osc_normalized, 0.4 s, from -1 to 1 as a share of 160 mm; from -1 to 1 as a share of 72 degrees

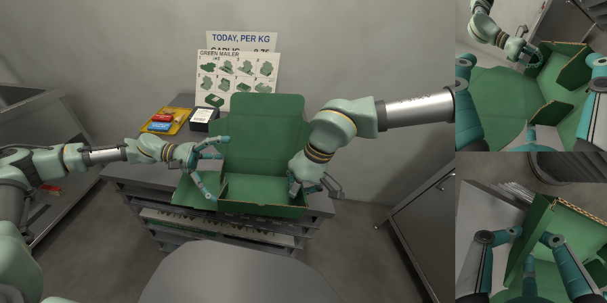R 433 -112 885, 0 10 -99, 0 99 10, 8, tips 0 -24 145, 4 -4 144, -6 -2 144. L 435 90 950, -2 -100 -9, -87 7 -50, 142, tips 0 95 138, 82 -48 138, -82 -47 139. Base. Head 11 41. Camera 108 18 1303, 73 15 -66, 20 -98 0

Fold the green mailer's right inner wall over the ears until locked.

[0.000, 0.003, -0.013, -0.074, 0.000, 0.004, 0.76, 0.000, -0.005, 0.007, 0.005, -0.003, 0.012, -0.002, 0.005, 0.007, 0.000, 0.003, 0.000, 0.000, 0.000, 0.000, -0.99, 0.000, 0.000, 0.000, 0.000, 0.000, 0.000, 0.000, 0.000, 0.000, 0.000, 0.000, 0.000, 0.000, 0.000]
